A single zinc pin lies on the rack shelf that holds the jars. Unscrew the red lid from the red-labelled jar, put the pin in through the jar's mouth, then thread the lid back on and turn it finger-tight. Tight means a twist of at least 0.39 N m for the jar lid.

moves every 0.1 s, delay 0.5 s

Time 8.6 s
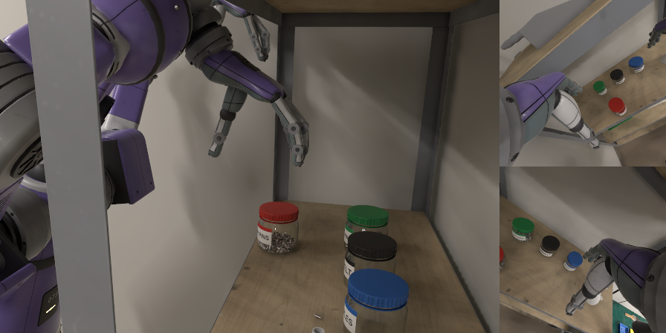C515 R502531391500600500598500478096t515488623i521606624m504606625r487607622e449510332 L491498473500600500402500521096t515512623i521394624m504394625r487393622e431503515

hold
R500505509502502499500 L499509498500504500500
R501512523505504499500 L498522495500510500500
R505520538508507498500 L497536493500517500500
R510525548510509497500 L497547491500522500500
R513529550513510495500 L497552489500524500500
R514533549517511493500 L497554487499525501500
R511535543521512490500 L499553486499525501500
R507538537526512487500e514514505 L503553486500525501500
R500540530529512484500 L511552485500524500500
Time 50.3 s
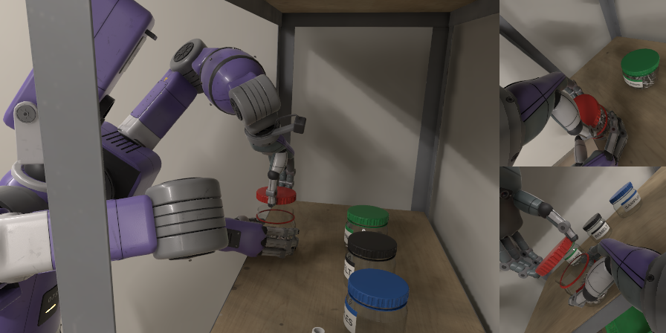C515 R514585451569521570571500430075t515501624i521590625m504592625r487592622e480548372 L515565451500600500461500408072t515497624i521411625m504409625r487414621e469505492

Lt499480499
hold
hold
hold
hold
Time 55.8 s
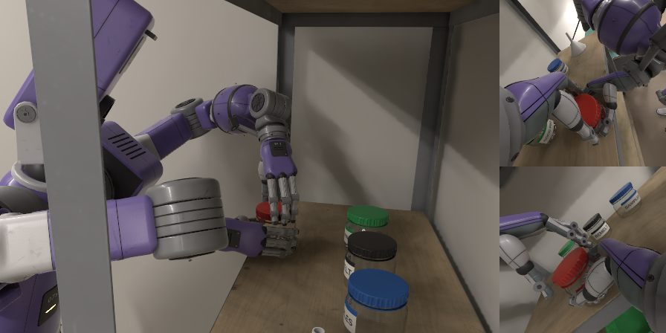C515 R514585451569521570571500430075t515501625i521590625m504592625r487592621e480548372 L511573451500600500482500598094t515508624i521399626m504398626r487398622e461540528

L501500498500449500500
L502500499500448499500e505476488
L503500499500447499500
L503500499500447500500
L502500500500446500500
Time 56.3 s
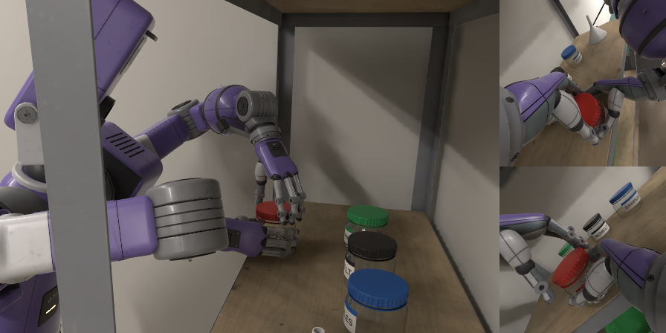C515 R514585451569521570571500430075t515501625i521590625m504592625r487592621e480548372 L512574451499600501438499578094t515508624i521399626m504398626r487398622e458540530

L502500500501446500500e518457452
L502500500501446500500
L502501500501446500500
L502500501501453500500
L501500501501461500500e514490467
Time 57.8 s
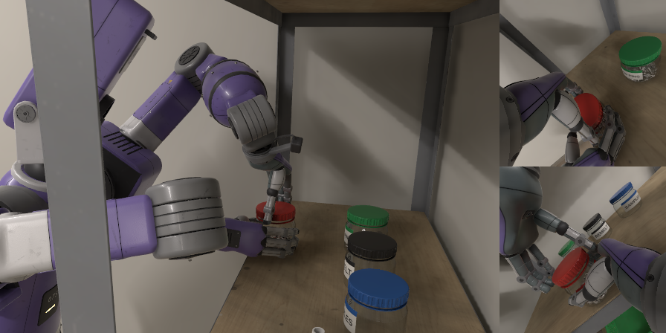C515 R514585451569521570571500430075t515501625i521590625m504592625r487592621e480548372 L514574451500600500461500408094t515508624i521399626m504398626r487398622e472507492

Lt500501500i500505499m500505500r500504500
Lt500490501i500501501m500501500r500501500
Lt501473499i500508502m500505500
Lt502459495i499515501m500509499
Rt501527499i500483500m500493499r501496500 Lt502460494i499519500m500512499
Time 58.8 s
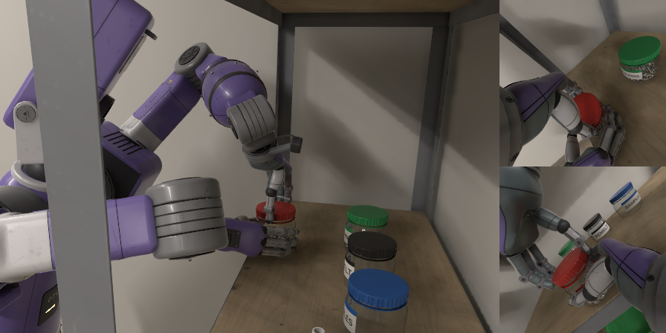C515 R514585452569521570571500430075t515501625i521590625m504592625r487592621e480548372 L514574450500600500460500408072t516494625i521408626m503407625r487411622e472507492

Lt501466495i499517500
L500500501501504500500t500468496i499516500m501512499
L500500501501512500500t500470496i499515500
L500500501500522500500
Rt501527500 L500500500500531500500t500471496i499514500m501511499
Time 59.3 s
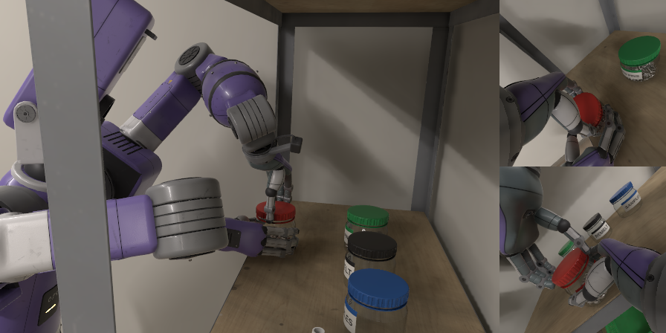C515 R514585452569521570571500430075t515501624i521590625m504592625r488591621e480548372 L514574450500600500460500408071t516494625i521408626m504408625r487412622e472507492

L499500500500538500500t500471497
L499500500500544500500t500472497e487524543
L499500500500548500500t499473497i500513500
Rt501529499i500482500 L499500500499549500500i500513501
L499500500499548500500t499474498i500512501m501510500
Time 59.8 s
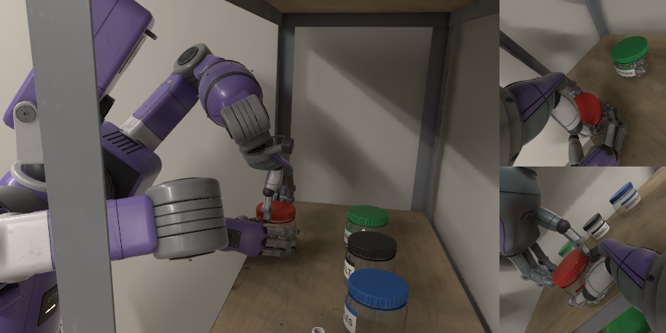C515 R515585452569521570571500430075t515501625i521590625m504591625r488591621e480548373 L514574450500600500440500420072t516495625i521408626m504408625r487412622e469508499

Rt500530498m500492499 L499500500500547499500t499475498i499512501
L499500500500548499500
L499500500499548500500t499472497i499514500m501511499
Rt500528499 L499500501499545500500t500470496i499516500m501512499
L499500501499540500500t500469496m501513499
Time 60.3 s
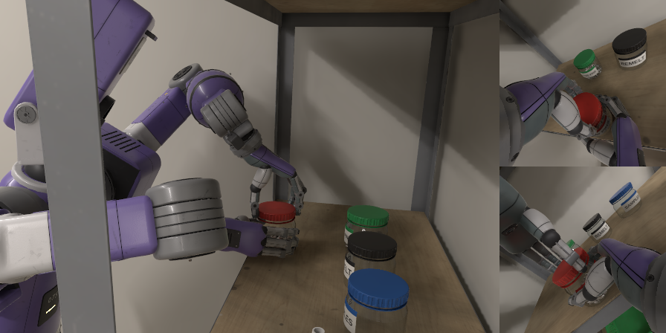C515 R515585451569521570571500430075t516501625i521590625m504592625r488592621e480548372 L513574450499600500401499490072t516495625i521408626m504408625r487412622e462525521

Rt500526500i500482500m500492500r500496501 L499500500499535500500e504512502
L499500500500530500500t496471496m501512499
L499500501500524500500t494472497i501515501m502511499
L500500501500518500500t491474497i501515501
L499500500500512500500t489477498i502514501
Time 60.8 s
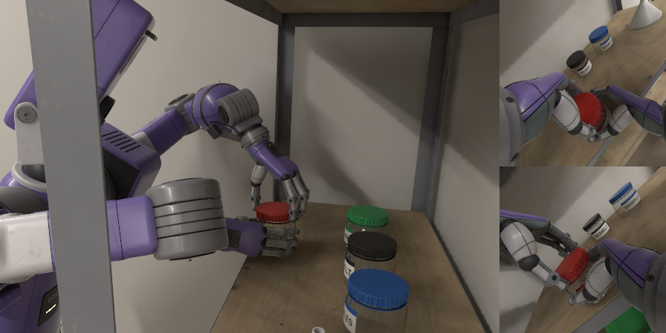C515 R514585451569521569571500429075t516502625i521591625m504592625r488592621e480548372 L513574451500600500427500568072t517494625i521408626m503407625r487412622e457539531

Lt488478498i502514501m503510500
Rt499527499r500496500 Lt487478498
Lt487476497i502515501m503511499
Lt487471496i502517501m503512499
L500500500t488467494i501520500m503514498
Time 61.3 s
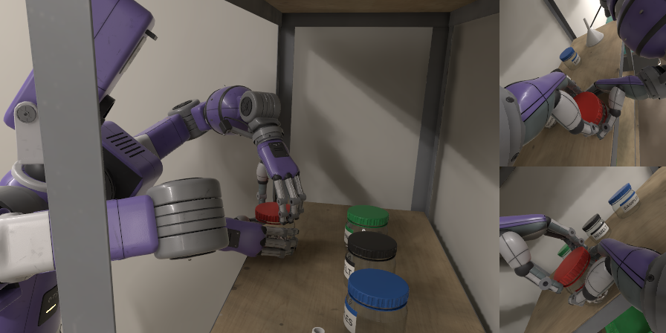C515 R514585451570521568570500428073t516502625i521590625m503591625r488592622e480548373 L513574451500600500461500592071t521493625i519407626m502408625r487412622e460541530

Lt488466494i501520500m503514499
hold
hold
Rt498526499m501494500
Lt488467494i501519500m503514499
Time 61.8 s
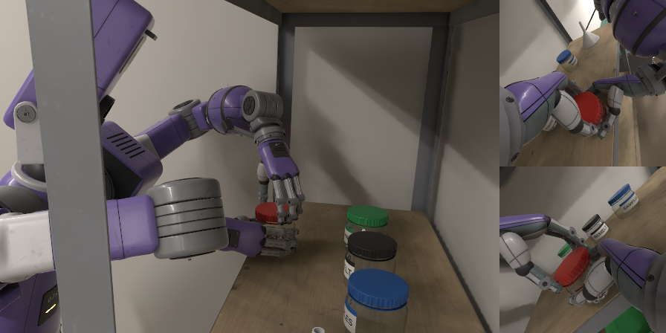C515 R514585451570521568570500428073t516502625i521590625m503591625r487592622e480548373 L512574451500600500463500593071t519494625i520407626m503407626r487412622e460541530

hold
hold
hold
Lt488468494i501518500
hold
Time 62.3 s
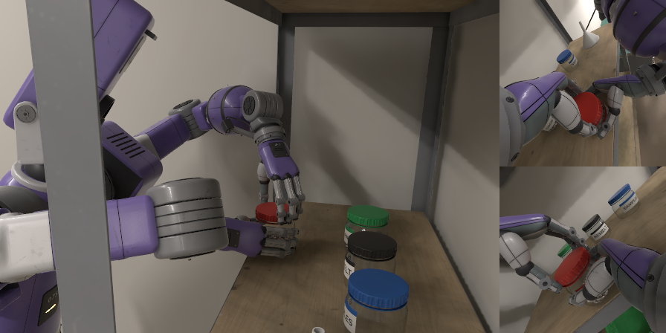C515 R515585451570521568570500428073t516502625i521590625m504591625r487593621e480548373 L512574451500600500463500593071t518494625i521407626m503407626r487412622e460541530

hold
hold
hold
Lt488469495i501517501m503513499
hold
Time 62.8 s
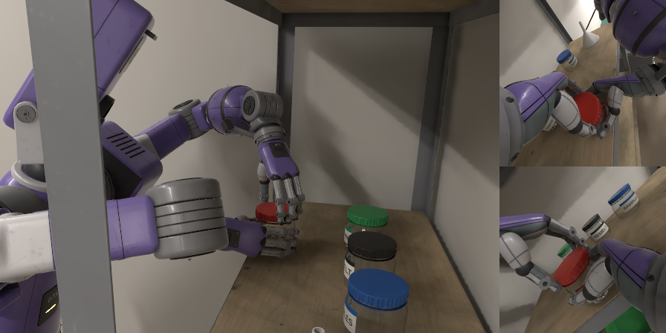C515 R515585451570521568570500428073t516502625i521590625m504591625r487593621e480548373 L512574451500600500463500593071t516494625i521407626m504407626r487411622e460541530

hold
hold
Lt489467494i500518500m502514499
hold
Lt490465493i500519500m502515499
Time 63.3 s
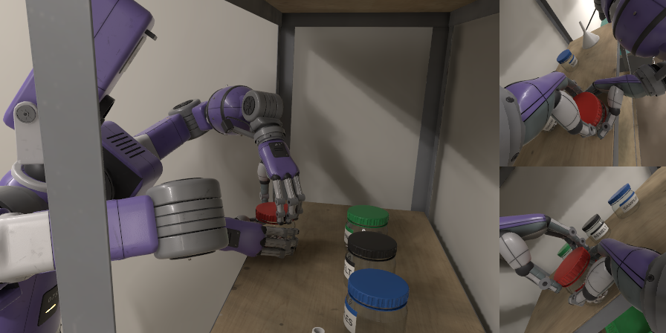C515 R515585451570521568570500428073t516502625i521590625m504591625r487593621e480548373 L512574451500600500463500593072t516494625i522407626m504407626r487411622e460541530

hold
Lt490466494
hold
Rt497525499i500483500 Lt490468494i500518500
hold
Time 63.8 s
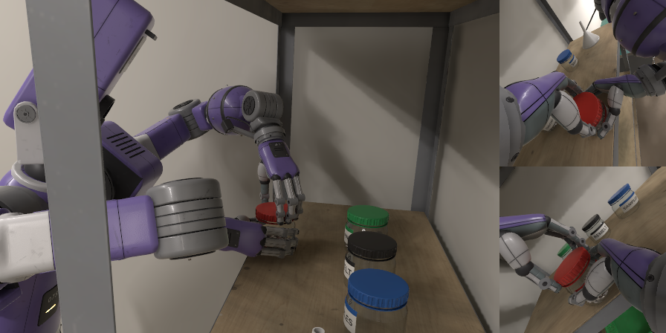C515 R515585451570521568570500428073t516502625i521590625m504591625r487593621e480548373 L512574451500600500463500593072t515494625i522407626m505407626r487411622e460541530

hold
hold
Lt490470495i500517501m502514499
Li500516500m502513499
Lt489472496i500515501
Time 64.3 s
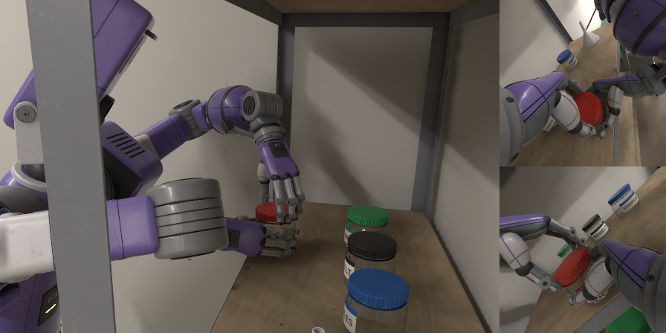C515 R515585451570521568570500428073t515502625i521590625m504591625r487593621e480548373 L512574451500600500463500593072t515494625i522407626m505407626r487411622e460541530

hold
hold
hold
Lt490468495i500517500m502514499
Lt491466494i500519500
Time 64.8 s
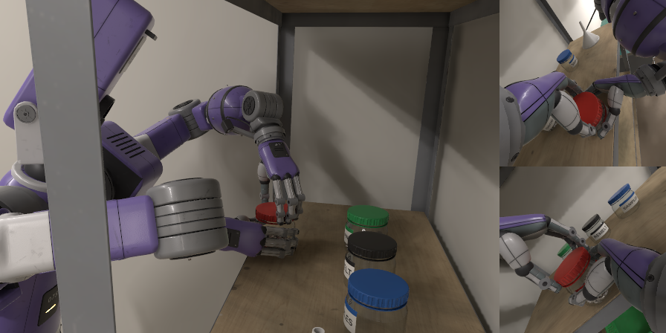C515 R515585451570521568570500428073t515502625i521590625m504591625r487593621e480548373 L512574451500600500463500593072t515494625i522407626m505407626r487411622e460541530

Lt491465494m502515499
hold
Lt491466494
hold
hold
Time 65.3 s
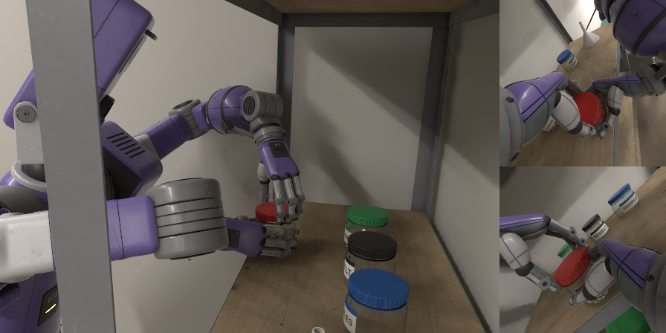C515 R515585451570521568570500428073t515502625i521590625m504591625r487593621e480548373 L512574451500600500463500593072t515494625i522407626m505407626r487411622e460541530

hold
hold
Lt491467494i500518500m502514499
hold
hold
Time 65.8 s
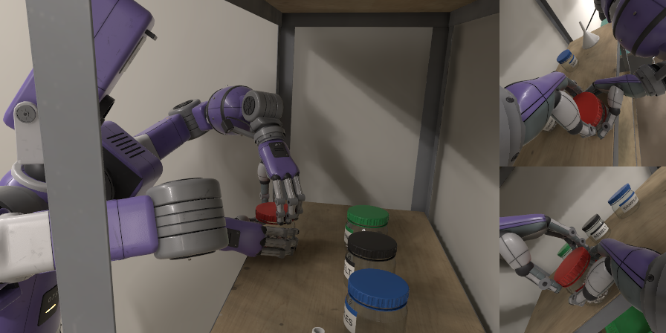C515 R515585451570521568570500428073t515502625i521590625m504591625r487593621e480548373 L512574451500600500463500593072t515494625i522407626m505407626r487411622e460541530

Lt491469495i500517500
hold
Rt497522499i500485500 Lt495474497i500515501m502512499
Rt499510500i500493500m500497500r500498500 Lt495488500i500507501m501506500
Rt500499500i500501500m500501500r500501500 Lt499500500i500499500m500499500
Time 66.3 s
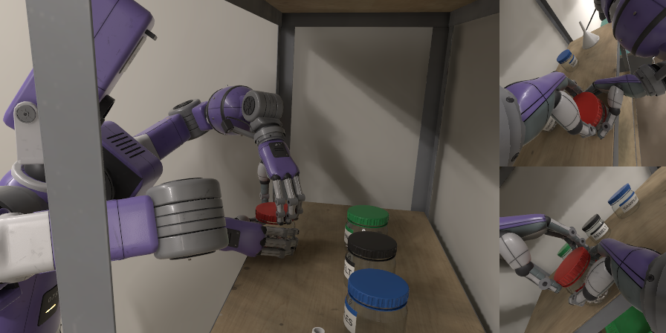C515 R515585451570521568570500428073t515502625i521590625m504591625r487593621e480548373 L512574451500600500463500593072t515494625i522407626m504407626r487411622e460541530

Lt499501500r500499500
Rt500499500i500502500m500502500r500502500 Lt499501500i500498500m500498500r500497500
Rt500499500i500502500m500502500r500502500 Lt498501500i500498500m500498500r500496500
Rt500497500i500503500m500504500r500504500 Lt498503500i500496500m500496500r500495500
Rt500490499i500508501m500510500r500508500 Lt498513499i500494500m500491500r500490500
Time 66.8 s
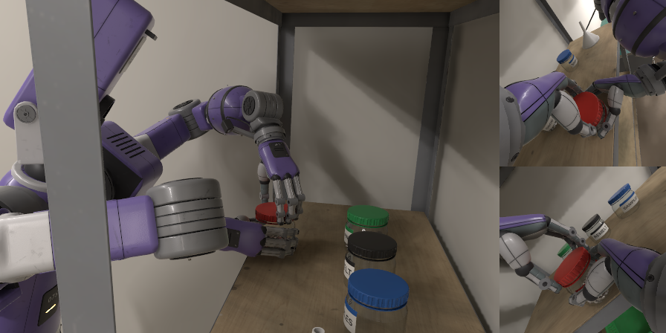C515 R515585451570521568570500428074t515502624i521590625m504591625r487593621e480548373 L512574451500600500463500593073t517495625i522407626m504407626r487412622e460541530

Rt500489498i500513499m500512500r500511500 Lt499516498i499494500m500490500r500486500
Rt500492499i500509499 Lt500512498i499494499
Lt500504499
hold
hold
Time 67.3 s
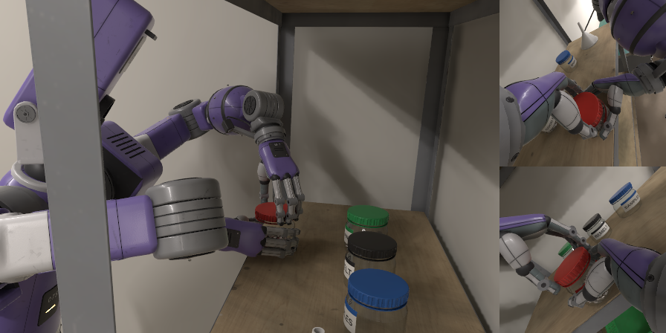C515 R514585451569521570571500430083t515497624i521595625m504596625r487597621e480548372 L512574451500600500465500594081t516499625i522402626m504402626r487407622e460541530

hold
hold
R494497494 L500493500
R485493486e500498488 L500482500
R479489480e500499482 L499472499502499496500
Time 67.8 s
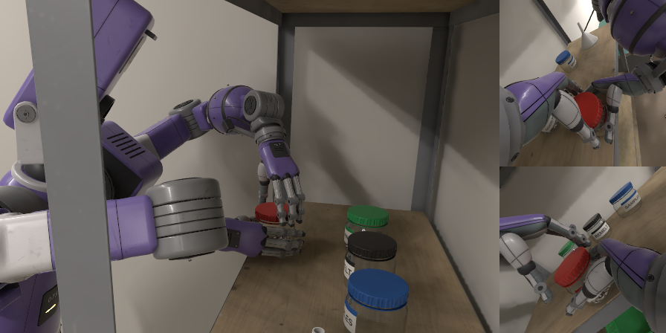C515 R514585451569521570571500430096t515487623i521606624m504606625r487607622e480548372 L512574451500600500465500594096t515512623i521395624m504394626r487394622e460541530

R478488479e500500481 L498468498504498491500
R479489481e499500485 L499469498505498486500
R482491484e500501486 L500475498506497484500
R489495489 L499481498506497485500
R495498495 L499485498506497487500r500499500
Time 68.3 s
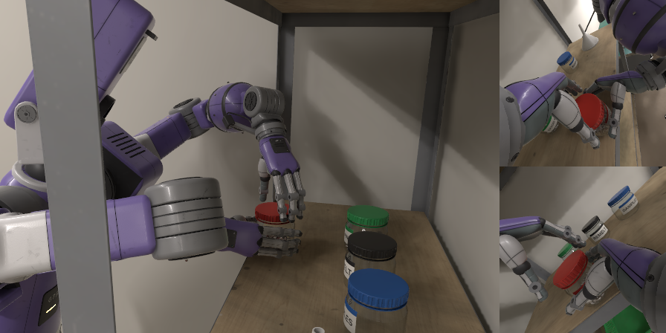C515 R510583447569521570571500430096t515488623i521606624m504606625r487607622e480547368 L512569451500600500465500594096t515512623i521395624m504394626r487394622e460538529

L500489499504498491500
hold
hold
hold
hold
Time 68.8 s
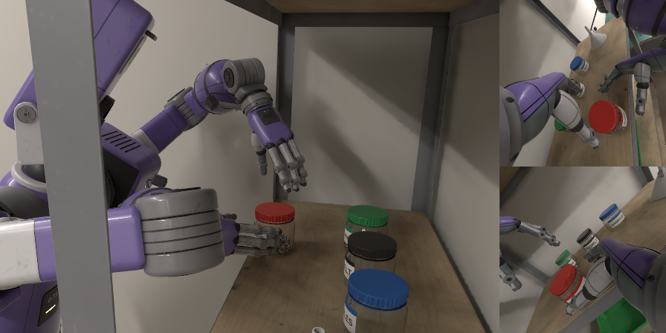C515 R501578439569521570571500430096t515488623i521606624m504606625r487607621e480547362 L513555450525596511460500592096t515512623i521395624m504394626r487394622e457532527

hold
hold
hold
hold
hold
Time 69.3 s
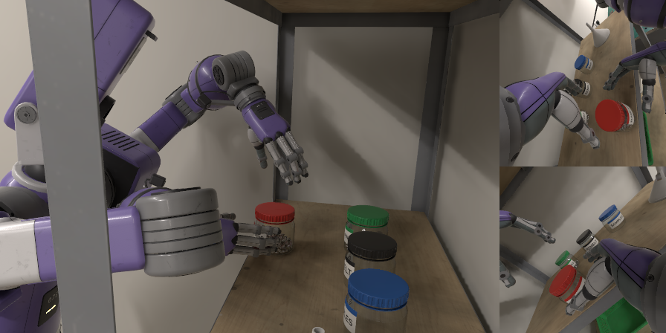C515 R501578439569521570571500430096t515488623i521606624m504606625r487607621e480547362 L513553450530594514459500591096t515512623i521395624m504394626r487393622e457531527

hold
hold
hold
hold
hold
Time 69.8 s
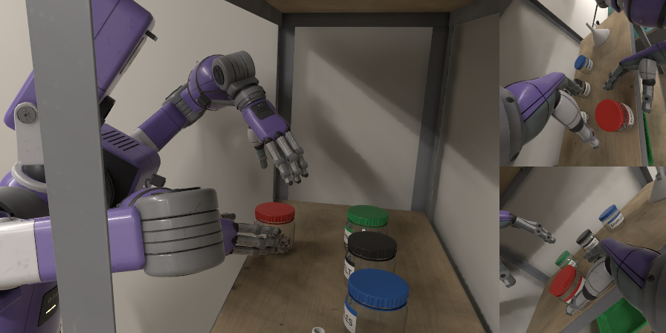C515 R501578439569521570571500430096t515488623i521606624m504606625r487607621e480547362 L513553450530594514459500591096t515512623i521395624m504394626r487393622e457531527

hold
hold
hold
hold
hold
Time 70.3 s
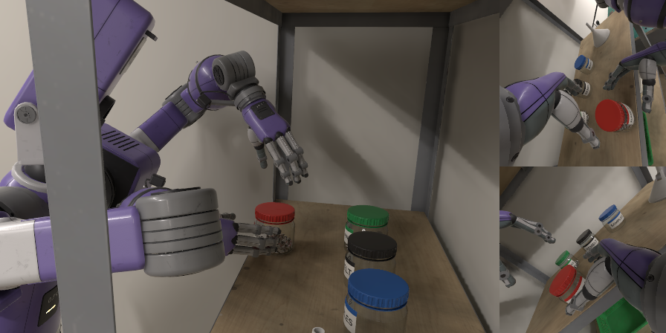C515 R501578439569521570571500430096t515488623i521606624m504606625r487607621e480547362 L513553450530594514459500591096t515512623i521395624m504394626r487393622e457531527

hold
hold
hold
hold
hold
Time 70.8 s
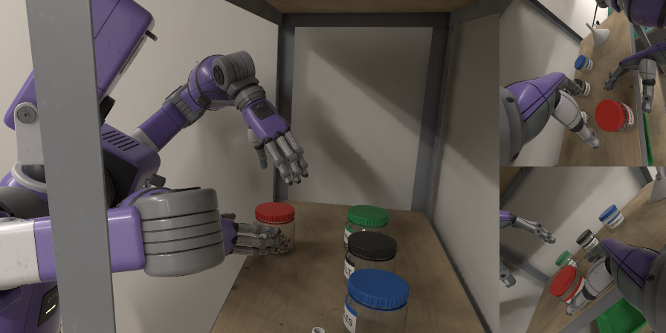C515 R501578439569521570571500430096t515488623i521606624m504606625r487607621e480547362 L513553450530594514459500591096t515512623i521395624m504394626r487393622e457531527

hold
hold
hold
hold
hold
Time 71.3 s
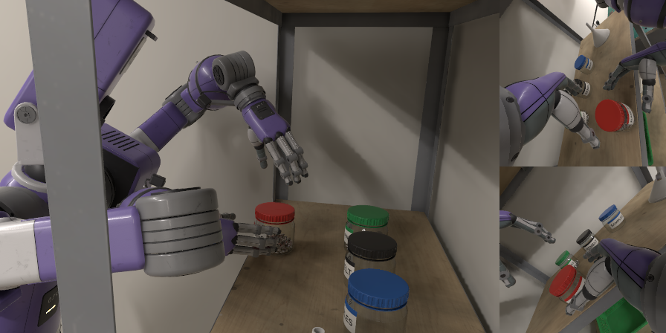C515 R501578439569521570571500430096t515488623i521606624m504606625r487607621e480547362 L513553450530594514459500591096t515512623i521395624m504394626r487393622e457531527

done
